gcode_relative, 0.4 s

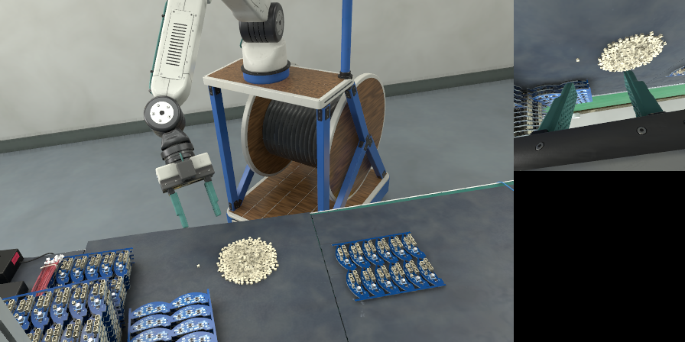R 949 325 80, 31 60 -74, -88 48 1, 60. Camera 1346 839 601, -63 -55 -56, -61 79 -10

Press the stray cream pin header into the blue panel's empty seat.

G91 G1 X54.8 Y3.3 Z-24.3 A-0.9 B-0.4 C-5.9 S60.0
